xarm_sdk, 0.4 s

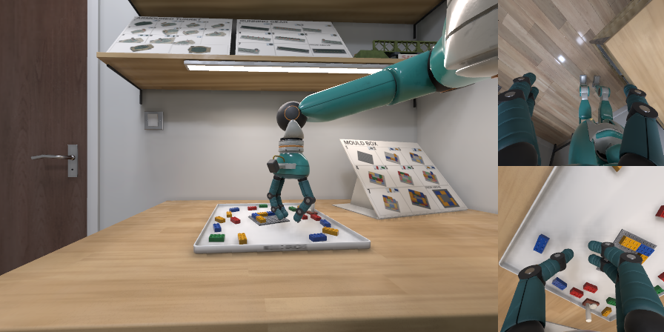R 369 -424 45, 2 0 -100, 100 4 2, 21, tips 0 -20 145, 12 19 147, -12 18 147. L 470 156 219, 0 0 -100, 0 -100 0, 126, tips 0 75 145, 12 -74 147, -12 -74 147. Base. Head -46 0. Camera 158 -65 160, 70 -72 0, -72 -70 0
right.set_servo_cartesian([368.9, -424.1, 44.8, 178.7, 0.1, 92.5])
right.set_gripper_position(143)
right.move_thumb(0.0, -19.8, 145.2)
right.move_index(11.5, 18.6, 147.0)
right.move_middle(-11.5, 18.5, 146.6)
left.set_servo_cartesian([470.1, 155.7, 219.1, 179.9, 0.0, 0.0])
left.set_gripper_position(850)
left.move_thumb(0.0, 75.1, 145.4)
left.move_index(11.5, -74.1, 146.5)
left.move_middle(-11.5, -74.1, 146.5)
base.move(0.0, 0.0, 0.0)
head.move(-45.8, -0.1)

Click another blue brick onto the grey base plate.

right.set_servo_cartesian([306.2, -425.0, 38.5, 179.5, 0.2, 61.5])
right.set_gripper_position(145)
right.move_thumb(0.0, -20.1, 146.0)
right.move_index(11.5, 18.8, 146.9)
right.move_middle(-11.5, 18.6, 146.5)
left.set_servo_cartesian([470.0, 155.7, 219.1, 180.0, 0.0, 0.1])
head.move(-45.7, -0.1)
